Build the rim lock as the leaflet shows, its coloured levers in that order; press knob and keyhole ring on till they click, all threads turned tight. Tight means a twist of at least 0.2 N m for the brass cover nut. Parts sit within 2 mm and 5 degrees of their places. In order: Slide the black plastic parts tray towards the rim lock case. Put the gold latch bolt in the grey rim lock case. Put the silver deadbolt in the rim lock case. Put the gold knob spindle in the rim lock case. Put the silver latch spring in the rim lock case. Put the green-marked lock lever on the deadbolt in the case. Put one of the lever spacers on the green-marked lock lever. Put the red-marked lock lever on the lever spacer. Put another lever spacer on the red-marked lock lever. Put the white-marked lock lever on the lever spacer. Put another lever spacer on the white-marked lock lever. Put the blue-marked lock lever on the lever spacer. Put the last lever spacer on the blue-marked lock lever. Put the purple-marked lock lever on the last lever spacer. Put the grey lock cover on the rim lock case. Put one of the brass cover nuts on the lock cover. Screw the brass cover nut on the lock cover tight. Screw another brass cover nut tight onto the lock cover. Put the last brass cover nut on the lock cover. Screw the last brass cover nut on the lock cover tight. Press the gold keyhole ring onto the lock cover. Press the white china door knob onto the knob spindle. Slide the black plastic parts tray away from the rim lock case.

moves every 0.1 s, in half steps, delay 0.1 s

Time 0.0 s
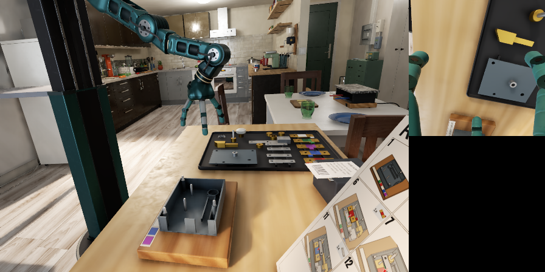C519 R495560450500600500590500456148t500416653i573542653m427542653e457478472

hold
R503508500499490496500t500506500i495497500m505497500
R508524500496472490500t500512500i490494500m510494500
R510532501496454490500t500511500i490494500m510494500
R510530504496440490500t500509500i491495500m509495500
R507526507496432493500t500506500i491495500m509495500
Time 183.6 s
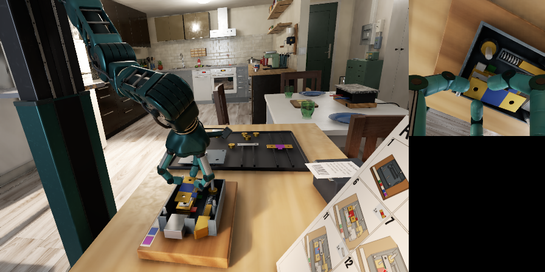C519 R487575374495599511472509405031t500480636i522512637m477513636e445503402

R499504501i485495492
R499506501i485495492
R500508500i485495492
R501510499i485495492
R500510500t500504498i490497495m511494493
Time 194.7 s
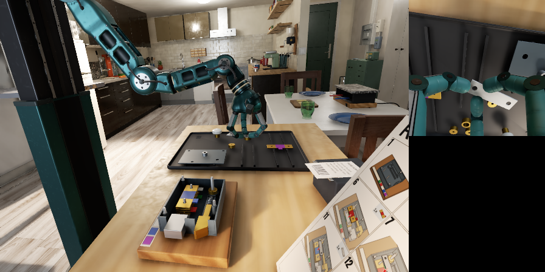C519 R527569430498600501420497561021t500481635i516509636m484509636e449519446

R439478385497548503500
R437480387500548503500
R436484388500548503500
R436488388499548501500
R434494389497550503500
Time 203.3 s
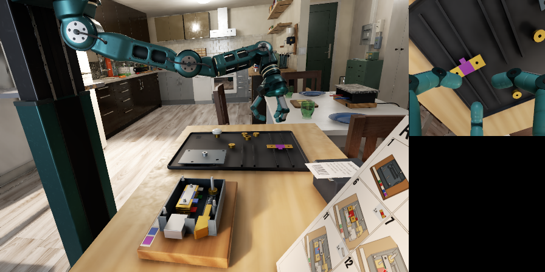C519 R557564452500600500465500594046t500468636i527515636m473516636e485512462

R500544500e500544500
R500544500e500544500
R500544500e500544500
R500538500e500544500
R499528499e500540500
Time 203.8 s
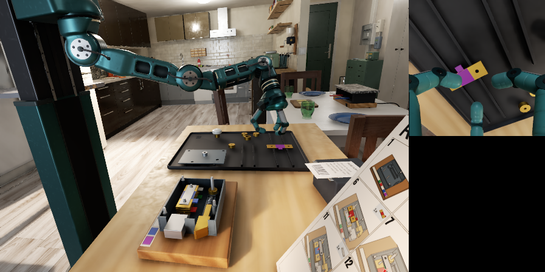C519 R557576452500600500465500594046t500468636i527515636m473516636e485524462

R500516500e500526500
hold
hold
hold
hold
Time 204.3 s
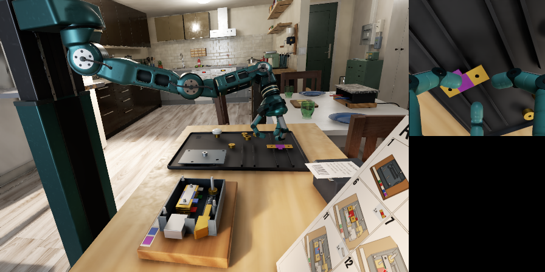C519 R557579452500600500465500594046t500468636i527515636m473516636e486527462

R499506499
R499522499
R501538499501502499500
R501540499
R500532500
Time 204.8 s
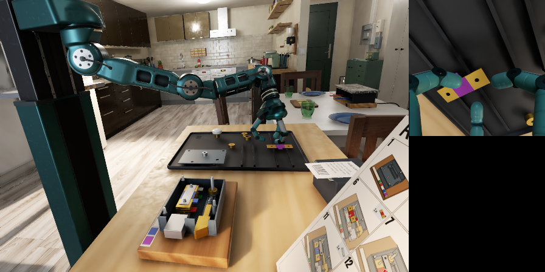C519 R557584452500600500466500594046t500468636i527515636m473516636e485528461

R500524500
R500516500
R500506500
hold
hold
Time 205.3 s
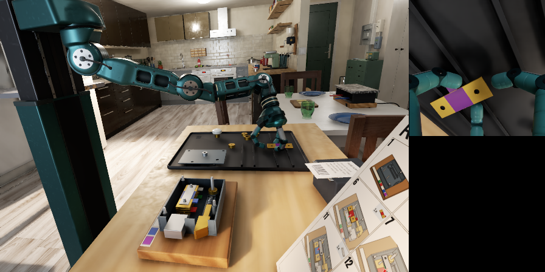C519 R557589452500600500466500594046t500469636i527515636m473516636e485528461

Rt500504500i496498500m504498500
hold
Ri496498500m504498500
Rt500505500i496498500m501499500
Ri496498500m499500500
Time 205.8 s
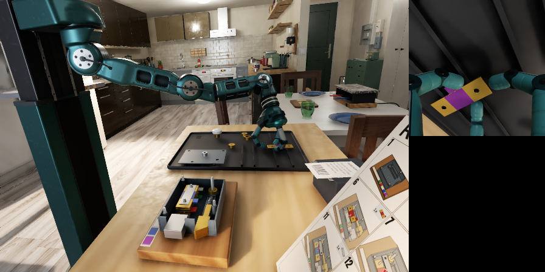C519 R557589452500600500466500594039t500471636i523513636m476514636e485528461

Ri496498500
Rt500505499i496498500
Ri496497500
Rt500505499i496497500
Rt500505499i501500500
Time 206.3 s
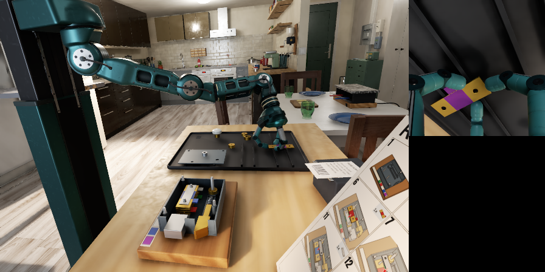C519 R557589452501600500466500594033t500475638i518510637m475514637e485528461

Rt500502498i498499498m503498499
Rt500506496i492496495m509495496
Rt500510493i487493491m513492492
Rt500511493i488493492m512493493
R497498500t500508495i493496495m507496496
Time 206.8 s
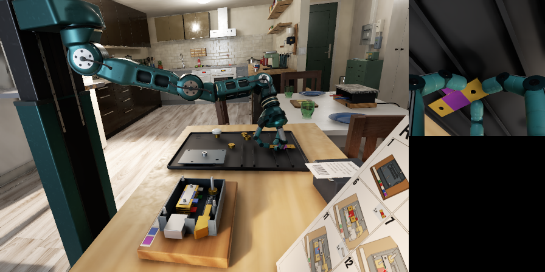C519 R557589452501600500466500594027t500476636i514508635m478513635e485528461

R496490501t500504498i497498498m504497499
R496482501t500501500i500500499m501499500
R499474501t500502499
R500464500i500499499m502498499
R501452499m502498499
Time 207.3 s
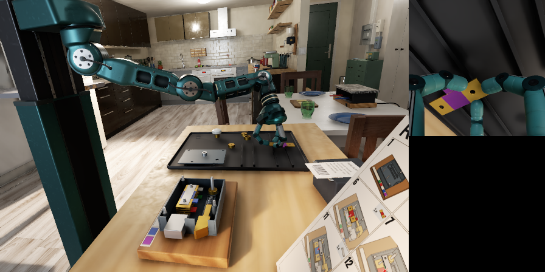C519 R557585452500600500466500594027t500477636i514508635m477513636e485528461

R501458499m502498499
R500478500i499499499m502498499
Rm502498499
Rt500501499m502498499
R500500500m502498499
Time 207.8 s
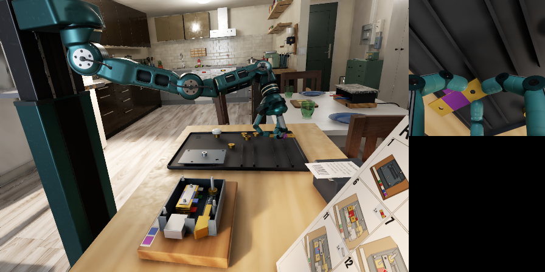C519 R557578452500600500466500594027t500477636i514508634m477513636e485527461

R500496500i499499499m501498499
R500486500e500482500
R500472500e500468500
R500458500e500456500
R497448500e500454500
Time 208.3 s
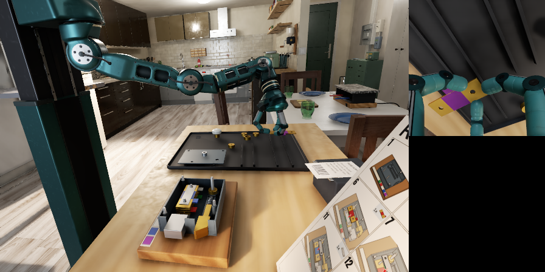C519 R557572452500600500466500594027t500477636i514508634m477513636e486521461

R499438499e503450500
R500444500t500501500i499498499m501498499e503450500
R500450500i499498499m501498499e501452501
R500454500i499498499m501498499e500454500
R500456500i499498499m501498499e500454500
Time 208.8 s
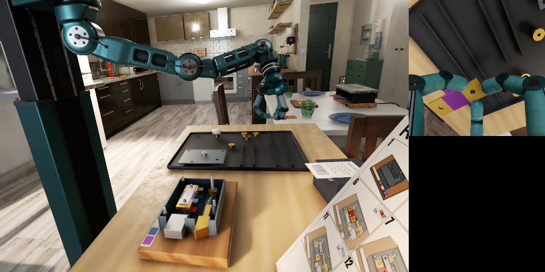C519 R557558452500600500466500594027t500477636i514508634m477513636e486508461

R500456500i499498499m501498499e500454500
R500456500i499498499m501498499e500454500
R500458500i499498499m501498499e500454500
R499466499i499498499m501498499e500458500
R499482499i499498499m501498499
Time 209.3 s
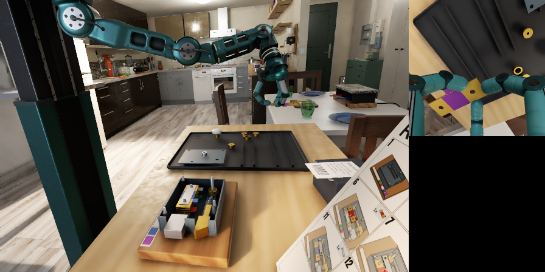C519 R557547452500600500466500594027t500477636i514508634m477513636e486496461

Ri499498499m501498499
Ri499498499m501498499
R501496501i499498498m501498499
Ri499498498m501498499
Ri499498499m501498499
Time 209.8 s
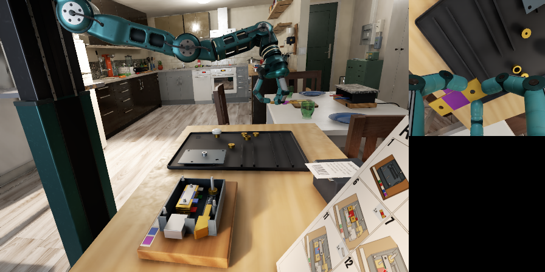C519 R557547452500600500466500594027t500477636i514508634m477513636e485496461

R500500494501510499500i499498499m501498499
R498504484504526496500i499498499m501498499
R498508473508544491500i499498499m501497499
R498512462511558488500i499498499m501497499
R498512453513566487500i499498499m501497499
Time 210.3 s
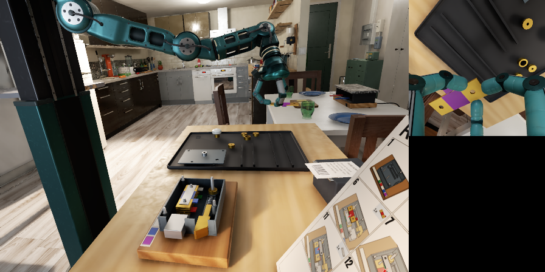C519 R557548447507600505495496600027t500477636i514508634m477513636e486494458

R496514449511568486500i499498499m501497499
R493516446510570487500i499498499m501497499
R493516444511572488500i499498499m501497499
R493516441513572487500i499498499m501497499
R493516438513572487500i499498499m501497499
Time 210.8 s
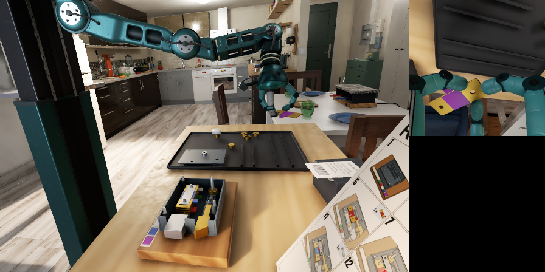C519 R556553433523597506555482582027t500477636i514508634m477513636e487493448

R492518436511572488500i499498499m501497499
R490514435511570488500i499498499m501497499
R488516435511570488500i499498499m501497499
R486516434511572488500i499498499m501497499
R483514431510572490500i499498499m501497499
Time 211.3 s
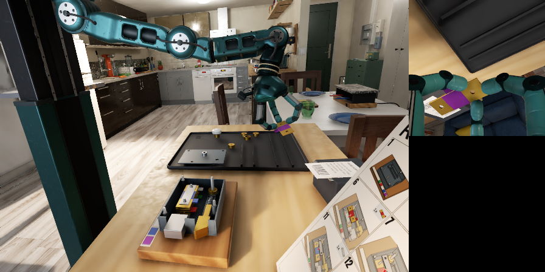C519 R554557415534594496590468528027t500476636i514508634m477513636e485493436

R480512431511572491500i499498499m501497499
R479510432511572491500i499498499m501497499
R476508433511572491500i499498499m501497499
R472506434511572494500i499498499m501497499
R468504433513572496500i499498499m501497499
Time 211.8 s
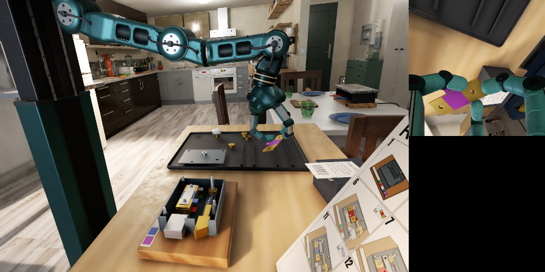C519 R547560397534592482585462464027t500476636i514508634m477513636e481494424

R465502436513572496500i499498499m501497498
R461502437514572497500i499498499m501497498
R459502438513570498500i499498499m501497498
R455502440514570500500i499498499m501497499
R450502443514572500500i499498499m501497499
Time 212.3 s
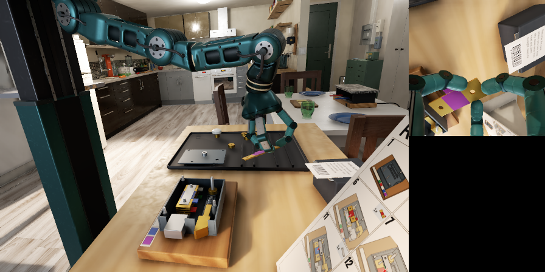C519 R537561380521594475542468415027t500476636i514508634m477513635e475497412

R445500444514572500500t500502499i499498499m501497499
R440502447516572498500i499498499m501497499
R436502452516570498500i499498499m501497499
R429506456517570500500i499498499m501497499
R423508459516570501500i499498499m501497499
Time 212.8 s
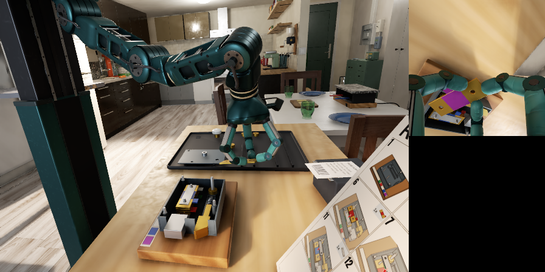C519 R520562366506598480480482404027t500476636i514508634m477513635e462508404

R417510465514570500500i499498499m501497499
R415514470514570497500i499498499m501497499
R412520476514570497500i499498499m501497499
R413526480516570498500i499498499m501497499
R421530487513566498500i499498499m501497499
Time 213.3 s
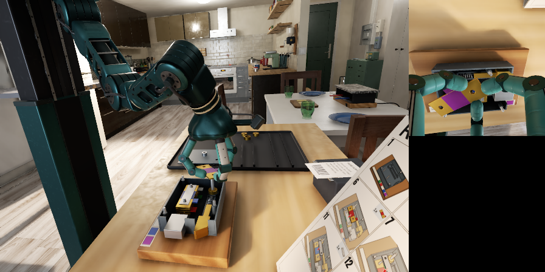C519 R497566359499600492425494434027t500476636i514508634m477513635e445524402

R432534493510560498500i499498499m501497499
R446534498510550498500i499498499m501497499
R459532499508538500500i499498499m501497499
R475522500506526500500i499498499m501497499
R489510500i499498499m501497499
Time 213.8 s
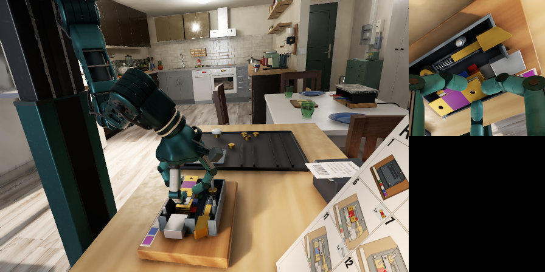C519 R484574358499600502404500471027t500476636i514508634m477513635e434533407

Ri499498499m501497499
R500500500499500501500i499498499m501497499
Ri499498499m501497499
Ri499498499m501497499
R503500500502500507500i499498499m501497499
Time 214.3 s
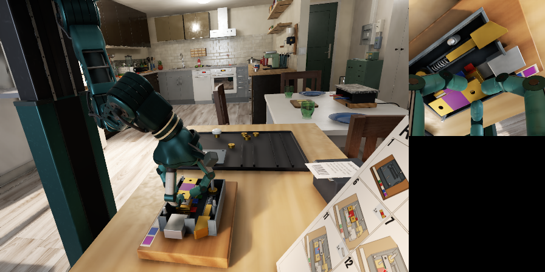C519 R483575358499600501404499472027t500476636i514508634m477513635e433534407

R504504501507498521500i499498499m501497499
R504506501507498524500i499498499m501497499
R503508500504500513500i499498499m501497499
R500508500501500504500i499498499m501497499
R497506500i499498499m501497499
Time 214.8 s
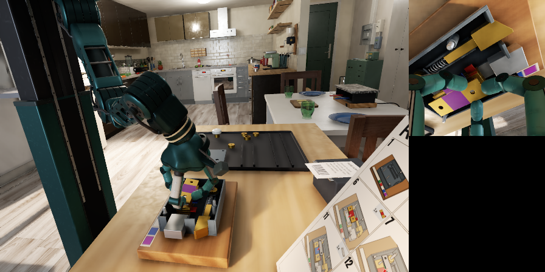C519 R484577358485599505405488471027t500476636i514508634m477513635e438529404

R500504500i499498499m501497499
R500506500i499498499m501497499
R500506500i499498499m501497499
R500506500i499498499m501497499
R500504500t500501500i500499500m500498500
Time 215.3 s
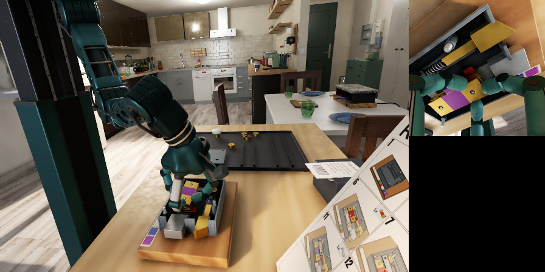C519 R483578358485599505405488471027t500476636i514508634m477513635e438529404

Rt500499500m501500500
Ri501501500m499500500
Rt500498500i502501500m498501500
Rt500497500i503502500m497501500
Rt500496500i503502500m497502500
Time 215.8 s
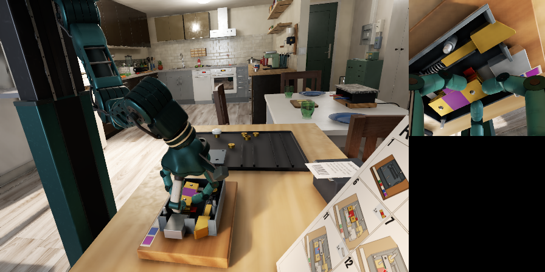C519 R484579358486599505405488471031t500475636i515509634m475514636e438529404

Rt500494500i509505501m495503503
Rt500494500i509505502m497502501
Rm499500500
Rm502499499
R500492500t500499501i502501501
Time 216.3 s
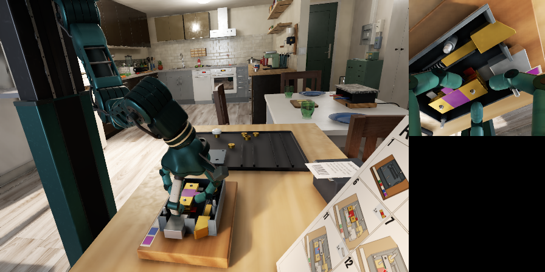C519 R484578358486599505405488471045t500468636i525514636m472516637e438529404

R500480500t500500501
R500462500t500502501
R500442500t500502500
R500446500
R500472500
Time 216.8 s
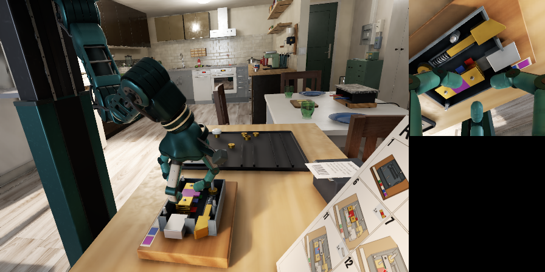C519 R483568358486599505405488471044t500469637i526515636m474515637e439528403

hold
Rt500501500
hold
R508496500496492499500t500506500i496498500m504497500
R521488498490476499500
R535482498482460499500i496498500m504497500
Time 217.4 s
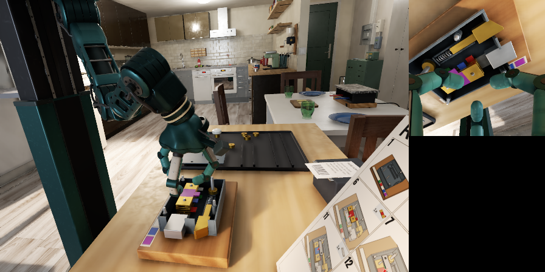C519 R485566358486599501408487464037t500474637i523513636m476514637e441527403

R550482501476448499500t500501498i497498498m503498498
R558484503470442499500t500500499i499499500m501499500
R561488506470438499500t500501499i496498498m504498498
R561496509469436501500t500505498i492495496m508495496
R560500510470434502500t500500501i499500500m501499500
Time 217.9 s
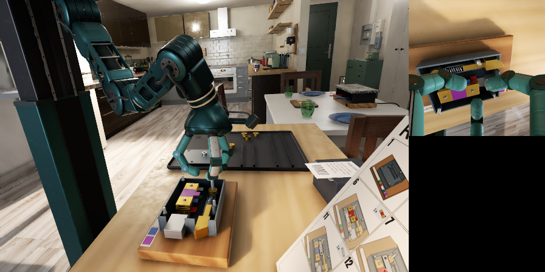C519 R500563358495595469438473427026t500477635i518510634m482510634e449525407

R560504513470436502500i503502502m497502502
R557506516470436502500
R553510520470436505500
R548510522470434505500
R544510526472434506500
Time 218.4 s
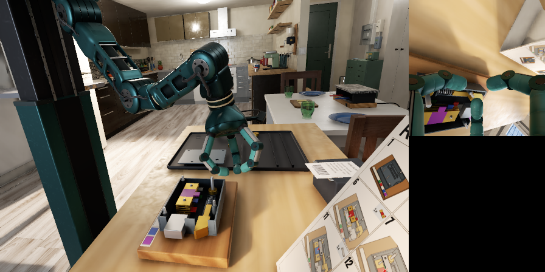C519 R516564362517584448489449415032t500475637i521512636m479512636e454527415

R537510530473434508500
R533510535473434508500
R529512536475436509500
R523512539475436509500
R519510544475434512500
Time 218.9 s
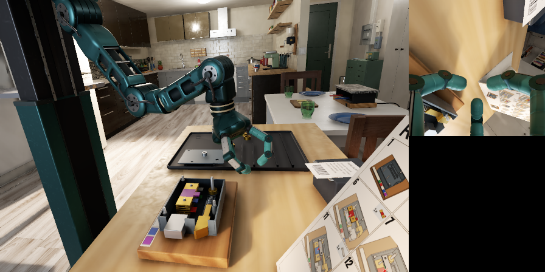C519 R525567371544573448539432438032t500475637i521512636m479512636e453532423

R511510546475434512500
R505508549476434513500
R501508554476436516500
R497508555478436517500
R491510558478436517500
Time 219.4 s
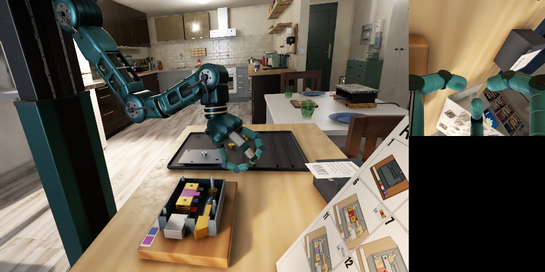C519 R527569385562570465572431489032t500475637i521512636m479512636e448538431

R485510558479436519500
R481508563481436520500
R476508563481436523500
R471508564481436523500
R470508566482436524500
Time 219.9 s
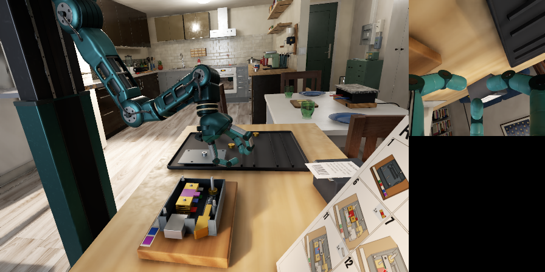C519 R521572402562578489573449545032t500475637i521512636m479512636e442543439

R467508566482436524500
R464508566482436527500
R462508566482438527500
R459506566482438527500
R459506563482438527500
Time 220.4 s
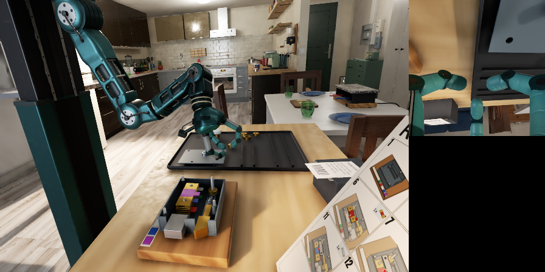C519 R511574420542590505543475587032t500475637i521512636m479512636e436546445

R457506562484436529500
R459506560482438530500
R460508556482438530500
R463508550485442527500
R467506543486448523500
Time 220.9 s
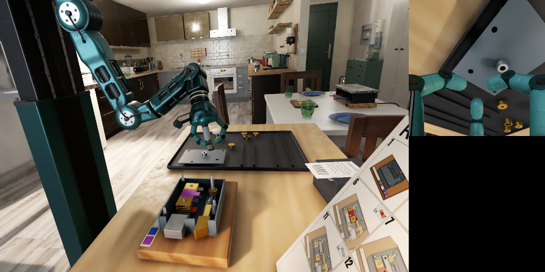C519 R499576435513599506492495600032t500475637i521512636m479512636e431548452

R474506533489456520500
R481508526490466516500
R488508516495476511500
R494504506
hold
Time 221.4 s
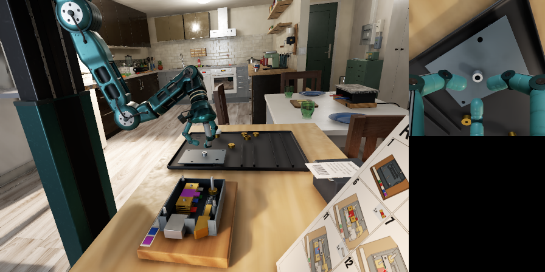C519 R494577441500600500465500594032t500475637i521512636m479512636e429549454

R500500500
hold
R500512500
R500532500
R500542500
R500538500
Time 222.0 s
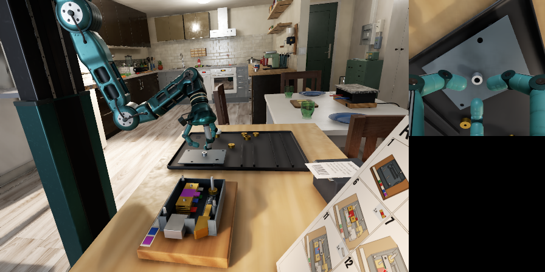C519 R494582441500600500466499594032t500475637i521512636m479512636e427550454

R500528500499500499500
R500520500
R500510500
R500504500
hold
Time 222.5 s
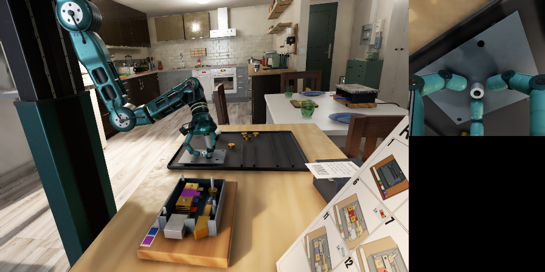C519 R494587441500600500466500594032t500475637i521512636m479512636e425550454

Rt500506500i496498500m504498500
hold
Rt500505500i496498500m504498500
Rt500504500i496498500m504498500
Rt500503500i496498500m504498500
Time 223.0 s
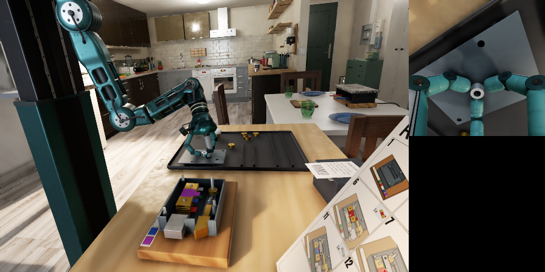C519 R494588441500600500466500594021t500482637i516509636m483510636e425550454

Rt500503500i496498500m504498500
Rt500504500i496498500m504498500
Rt500504500i501500500m500500501
Rt500502498i496497497m505497497
Rt500509492i485492488m515492488
Rt500516486i477487479m523487478
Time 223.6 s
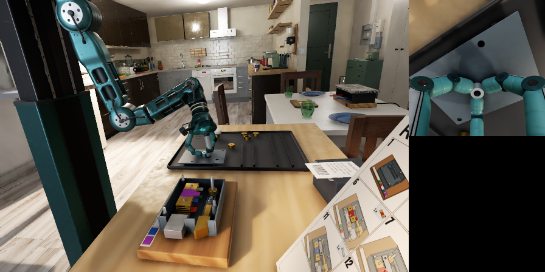C519 R494587441500600500466500594013t500486636i513508636m487508637e425550454

Rt500518485i476486477m524486476
R500494500
R500488500
R501480501
R500472500i476486476
R500458500
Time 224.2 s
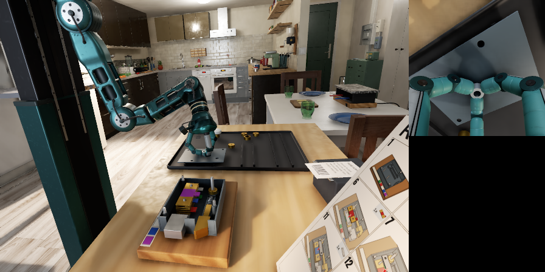C519 R494585441500600500466500594012t500487636i513507636m487507636e426550454

R500448500
R500456500
R500478500
R500492500
hold
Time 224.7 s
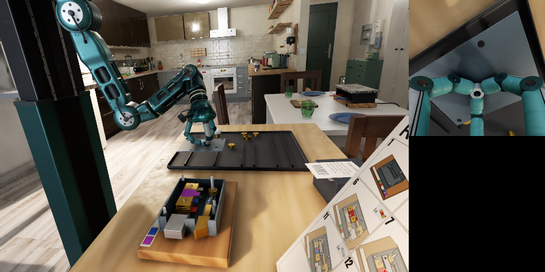C519 R494577441500600500466500594012t500487636i513507636m487507636e429549454

hold
R514488483504516493500
R531478466510534484500
R544472451515548476500
R551470441518554470500
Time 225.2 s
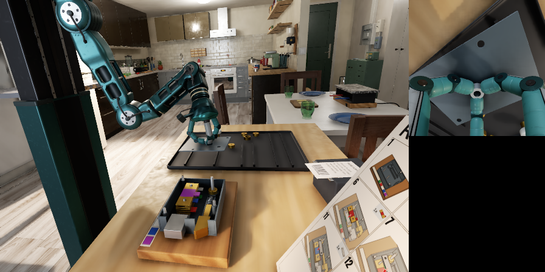C519 R500573435511599505486496599012t500487636i513507636m487507636e434548452

R557470433518560470500
R558472428518562470500
R558474428519562469500
R555478428519562469500
R553482428518564470500
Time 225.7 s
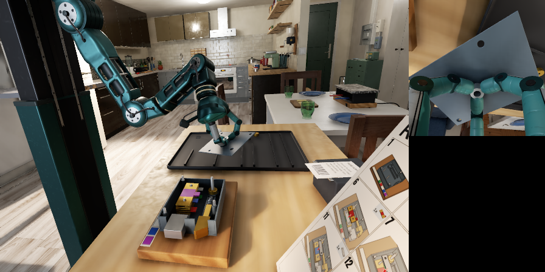C519 R518566414546589506542473587012t500487636i513507636m487507636e443543443

R551486430519566471500t500517486m525486475
R547488434519566471500
R543490436519566474500
R537492439521566476500
R533492440521566476500
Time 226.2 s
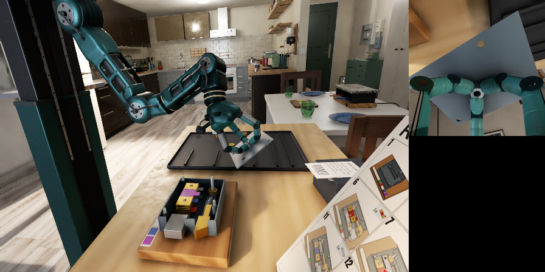C519 R530564398563577489571448548012t500487636i513507636m487507636e450538435

R527494443521568478500
R522492446521568478500
R515492450522568480500
R511492455524566481500
R505490457524566481500
